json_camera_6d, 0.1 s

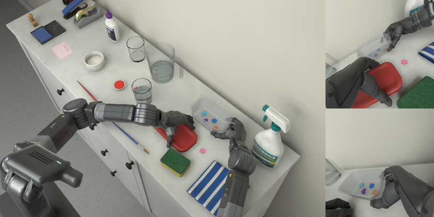R 225 68 1267, -54 -19 82, 74 -57 35, 49, tips 15 2 124, 16 87 126, 6 45 63, -10 43 56, -22 42 50. L 70 103 1262, 21 69 70, -76 56 -33, 96, tips 15 15 122, 21 -106 124, 4 -107 125, -13 -107 121, -27 -103 103. Camera 1966, -7 -58 -81
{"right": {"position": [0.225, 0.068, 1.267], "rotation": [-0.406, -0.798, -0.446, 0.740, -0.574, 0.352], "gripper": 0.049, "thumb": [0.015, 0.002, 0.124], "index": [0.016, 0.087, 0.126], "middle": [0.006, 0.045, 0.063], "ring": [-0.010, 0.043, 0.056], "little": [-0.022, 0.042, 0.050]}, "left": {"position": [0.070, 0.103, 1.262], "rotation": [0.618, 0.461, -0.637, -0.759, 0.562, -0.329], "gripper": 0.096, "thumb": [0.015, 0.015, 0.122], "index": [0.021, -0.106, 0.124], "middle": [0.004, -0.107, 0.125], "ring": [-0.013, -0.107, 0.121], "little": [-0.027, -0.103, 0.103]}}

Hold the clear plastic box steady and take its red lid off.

{"right": {"position": [0.226, 0.070, 1.269], "rotation": [-0.409, -0.798, -0.443, 0.739, -0.574, 0.352], "gripper": 0.034, "thumb": [0.014, 0.025, 0.124], "index": [0.017, 0.065, 0.124], "middle": [0.007, 0.044, 0.063], "ring": [-0.010, 0.043, 0.056], "little": [-0.021, 0.041, 0.051]}, "left": {"position": [0.069, 0.095, 1.250], "rotation": [0.619, 0.460, -0.637, -0.759, 0.559, -0.334], "gripper": 0.096, "thumb": [0.015, 0.014, 0.122], "index": [0.021, -0.107, 0.123], "middle": [0.004, -0.111, 0.124], "ring": [-0.013, -0.108, 0.121], "little": [-0.028, -0.105, 0.101]}}
